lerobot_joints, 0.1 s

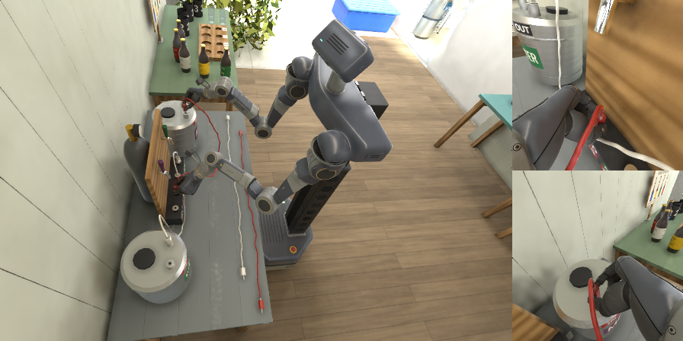R joints 12 24 0 107 -9 -79 64, 574 -311 1049, 58 29 -76, 44 -90 0, 7, tips 16 31 124, 16 61 126, 7 45 63, -10 43 56, -22 42 51. L joints -7 31 -40 65 -29 -74 135, 618 46 871, 61 -28 -74, -34 -94 7, 5, tips 15 -33 124, 15 -63 125, 6 -45 63, -10 -43 56, -22 -42 51. Torso joints 649. Base. Camera 458 699 1913, -17 -57 -80, -98 12 13
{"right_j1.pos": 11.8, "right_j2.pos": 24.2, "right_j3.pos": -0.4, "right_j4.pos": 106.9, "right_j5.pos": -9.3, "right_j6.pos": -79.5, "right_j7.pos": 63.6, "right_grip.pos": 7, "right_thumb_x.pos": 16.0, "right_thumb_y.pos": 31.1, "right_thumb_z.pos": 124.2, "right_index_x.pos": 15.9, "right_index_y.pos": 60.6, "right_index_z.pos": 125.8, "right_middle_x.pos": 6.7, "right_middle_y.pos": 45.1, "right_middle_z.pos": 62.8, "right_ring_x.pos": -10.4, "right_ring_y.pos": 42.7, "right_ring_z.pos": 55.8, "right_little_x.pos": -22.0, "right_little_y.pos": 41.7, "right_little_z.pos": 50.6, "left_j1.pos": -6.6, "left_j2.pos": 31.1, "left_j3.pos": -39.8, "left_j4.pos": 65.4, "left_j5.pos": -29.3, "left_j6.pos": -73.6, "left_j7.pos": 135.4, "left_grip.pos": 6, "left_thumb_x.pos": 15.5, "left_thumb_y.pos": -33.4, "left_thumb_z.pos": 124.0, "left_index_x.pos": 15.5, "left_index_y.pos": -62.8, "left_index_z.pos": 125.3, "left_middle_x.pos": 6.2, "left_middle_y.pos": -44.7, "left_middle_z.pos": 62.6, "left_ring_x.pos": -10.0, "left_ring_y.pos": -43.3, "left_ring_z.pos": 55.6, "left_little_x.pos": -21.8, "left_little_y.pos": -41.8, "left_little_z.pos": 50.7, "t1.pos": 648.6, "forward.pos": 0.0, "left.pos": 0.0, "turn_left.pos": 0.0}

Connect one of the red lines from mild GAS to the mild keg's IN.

{"right_j1.pos": 11.7, "right_j2.pos": 23.2, "right_j3.pos": -0.4, "right_j4.pos": 106.6, "right_j5.pos": -9.4, "right_j6.pos": -78.2, "right_j7.pos": 63.8, "right_grip.pos": 0, "right_thumb_x.pos": 17.3, "right_thumb_y.pos": 48.4, "right_thumb_z.pos": 118.9, "right_index_x.pos": 18.3, "right_index_y.pos": 44.1, "right_index_z.pos": 120.3, "right_middle_x.pos": 6.6, "right_middle_y.pos": 45.2, "right_middle_z.pos": 62.8, "right_ring_x.pos": -10.6, "right_ring_y.pos": 43.0, "right_ring_z.pos": 55.7, "right_little_x.pos": -21.5, "right_little_y.pos": 41.7, "right_little_z.pos": 50.4, "left_j1.pos": -6.7, "left_j2.pos": 30.9, "left_j3.pos": -39.8, "left_j4.pos": 64.4, "left_j5.pos": -29.6, "left_j6.pos": -72.8, "left_j7.pos": 136.0, "left_grip.pos": 0, "left_thumb_x.pos": 16.4, "left_thumb_y.pos": -50.6, "left_thumb_z.pos": 118.0, "left_index_x.pos": 18.2, "left_index_y.pos": -45.7, "left_index_z.pos": 119.3, "left_middle_x.pos": 6.1, "left_middle_y.pos": -44.5, "left_middle_z.pos": 63.3, "left_ring_x.pos": -10.2, "left_ring_y.pos": -43.2, "left_ring_z.pos": 55.7, "left_little_x.pos": -21.4, "left_little_y.pos": -41.8, "left_little_z.pos": 51.4, "t1.pos": 648.6, "forward.pos": 0.0, "left.pos": 0.0, "turn_left.pos": 0.0}
